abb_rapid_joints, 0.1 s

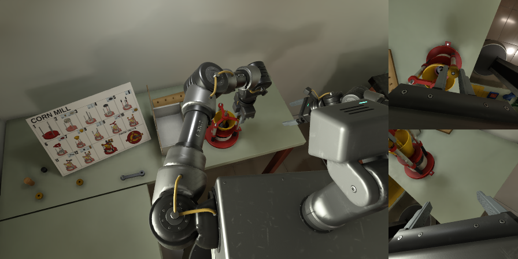R joints 71 50 -100 89 -30 4 -115, 586 -261 136, 31 54 -79, 87 -50 0, 108. L joints 90 -11 -119 63 -64 13 -92, 555 -23 170, 0 0 -100, -98 -20 0, 25. Torso joints 874. Base. Camera -38 243 1128, 49 -6 -87, -7 -100 2
T_ROB_R: MoveAbsJ [70.8,49.6,-100.1,88.6,-29.8,4.2,-114.9], vmax, fine, tool0;
T_ROB_R: g_MoveTo 108.0;
T_ROB_L: MoveAbsJ [90.4,-10.7,-119.0,62.8,-63.9,13.1,-92.1], vmax, fine, tool0;
T_ROB_L: g_MoveTo 25.3;
Set_torso [873.6];
Set_base [0.0,0.0,0.0];

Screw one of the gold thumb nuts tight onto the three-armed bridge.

T_ROB_L: MoveAbsJ [90.4,-10.7,-119.0,62.7,-63.9,13.1,-92.3], vmax, fine, tool0;
T_ROB_L: g_MoveTo 40.3;
Set_base [0.3,0.0,0.0];
